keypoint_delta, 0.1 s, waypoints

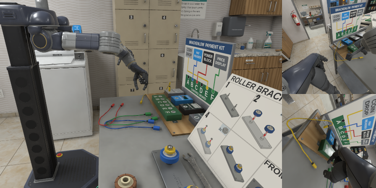R -1 337 1006, -6 85 -53, 99 0 -11, 13, tips 15 27 124, 15 66 125, 6 44 74, -10 40 66, -21 39 60. L -98 247 1273, 1 88 -47, -100 0 -2, 72, tips 15 12 123, 15 -106 124, 6 -44 75, -10 -40 66, -21 -39 60. Base. Camera 426, 0 35 94, 100 0 0

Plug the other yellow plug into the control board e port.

R510548513495472466486472464t500500500i500500500m499500500r500500500l501500499 L500500499504500500495500500t500500500i500500500m500501501r500500500l500500500 B500499500
